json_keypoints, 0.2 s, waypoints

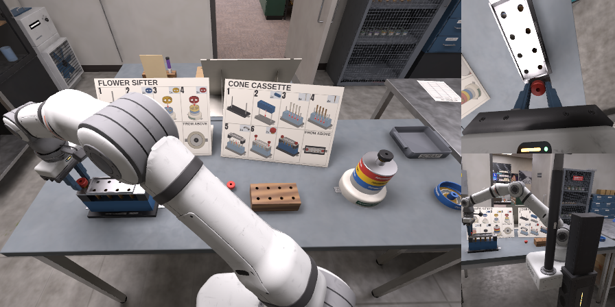R 417 560 143, 0 0 -100, -96 27 0, 29. Base. Camera 3 145 684, 68 -4 -73, -6 -100 0
{"arm": {"points": [417.6, 560.4, 263.2, 441.0, 553.5, 143.1, 394.0, 566.8, 143.2]}, "base": [0.0, 0.0, 0.000]}

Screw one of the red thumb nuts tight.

{"arm": {"points": [418.1, 560.4, 263.0, 431.5, 547.7, 143.0, 404.3, 572.9, 143.1]}}
